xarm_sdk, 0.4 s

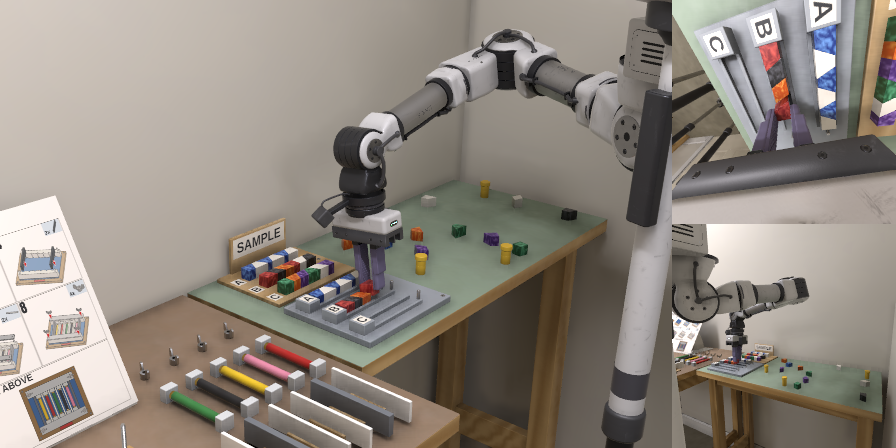R 541 287 49, -10 -6 -99, 96 25 -12, 19. Base. Camera -589 1162 701, 76 -54 -36, -57 -82 1
arm.set_servo_cartesian([540.8, 286.8, 48.6, -173.3, 1.9, 104.8])
arm.set_gripper_position(146)
base.move(0.0, 0.0, 0.0)

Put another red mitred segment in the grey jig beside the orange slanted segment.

arm.set_servo_cartesian([543.9, 288.5, 39.5, -173.4, 2.1, 104.9])
arm.set_gripper_position(101)
base.move(-0.1, -0.2, 0.0)
